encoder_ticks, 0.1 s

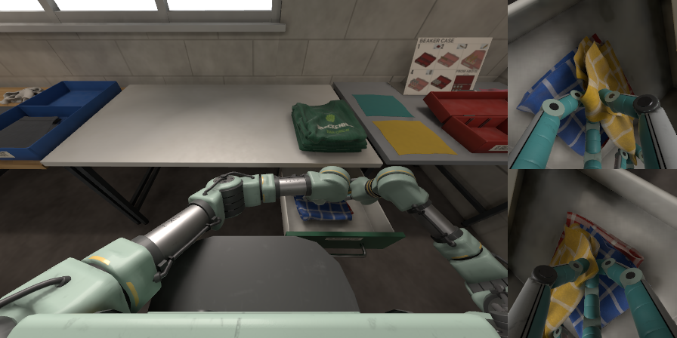R joints 14 53 -17 117 74 -100 -117, 472 -378 765, 45 0 -90, -90 0 -45, 2, tips 0 -13 147, 7 3 147, -7 3 148. L joints 60 -19 -85 73 66 -107 -58, 473 -233 766, 44 -10 -89, 90 2 45, 6, tips 0 15 145, 5 -3 146, -10 -5 146. Torso joints 309. Base. Head 0 49. Camera 103 -4 1341, 66 0 -75, 0 -100 0
2207,2653,1850,3385,2888,913,713,2,0,-13,147,7,3,147,-7,3,148,2736,1834,1082,2876,2803,831,1387,6,0,15,145,5,-3,146,-10,-5,146,309,0,0,2048,2048,2601

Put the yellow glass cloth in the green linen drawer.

2207,2662,1838,3387,2909,895,729,35,0,15,130,-26,-15,119,27,-16,118,2728,1833,1086,2875,2824,825,1387,22,0,-7,132,-24,14,120,20,11,121,309,0,0,2048,2048,2601
